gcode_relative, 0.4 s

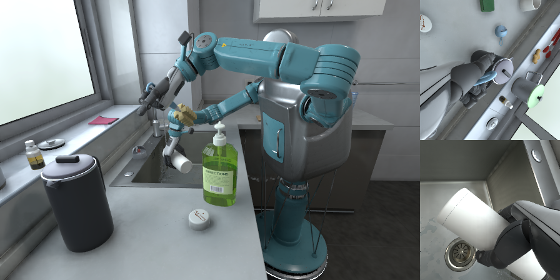R 581 -90 196, -38 -14 -91, 85 33 -41, 40, tips 14 21 123, 21 76 125, 5 75 124. L 705 272 598, 98 -19 1, -7 -31 95, 0, tips 65 -96 79, 23 -44 60, 5 -43 55. Base. Camera 624 828 695, -19 -90 -39, -98 22 -1

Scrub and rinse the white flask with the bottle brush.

T1 G91 G1 X-23.5 Y47.6 Z64.9 A33.5 B15.3 C5.2 S25.2
